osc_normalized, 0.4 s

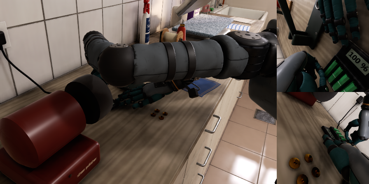R 297 322 -26, 9 25 -96, 15 95 26, 29, tips 56 103 74, 26 142 99, 4 154 102, -18 145 97, -40 121 88. L 386 491 30, 17 46 -87, -59 75 29, 0, tips 18 -39 106, 20 -50 107, 6 -44 68, -10 -41 61, -21 -40 55. Camera -345 528 449, 83 -23 -50, -24 -97 5

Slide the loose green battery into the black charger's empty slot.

[0.002, 0.001, -0.002, 0.000, 0.000, 0.000, 0.71, 0.000, 0.000, 0.000, 0.000, 0.000, 0.000, 0.000, 0.000, 0.000, 0.000, 0.000, 0.000, 0.000, 0.000, 0.000, 0.041, 0.021, 0.054, 0.000, 0.000, 0.000, 0.99, 0.000, 0.000, 0.000, 0.000, 0.000, 0.000, 0.000, 0.000, 0.000, 0.000, 0.000, 0.000, 0.000, 0.000, 0.000]
